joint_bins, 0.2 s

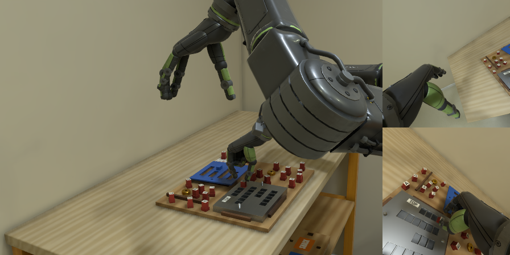R joints 88 32 -99 117 45 -86 99, 473 -82 66, 2 0 -100, 99 -15 2, 11, tips 15 28 125, 15 65 125, 6 43 73, -10 40 66, -22 40 58. L joints 115 57 -71 109 -93 100 -130, 442 254 369, 0 0 -100, -100 0 0, 96, tips 15 12 123, 21 -106 124, 4 -106 125, -13 -107 122, -28 -104 102. Torso joints 419. Base. Camera 147 936 515, 40 -87 -27, -91 -41 -5

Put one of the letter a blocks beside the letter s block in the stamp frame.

134 111 128 102 138 141 112 31 128 128 128 128 128 128 128 128 128 128 128 128 128 128 128 129 127 128 126 128 129 127 255 128 128 128 128 128 128 128 128 128 128 128 128 128 128 128 126 128 128 128
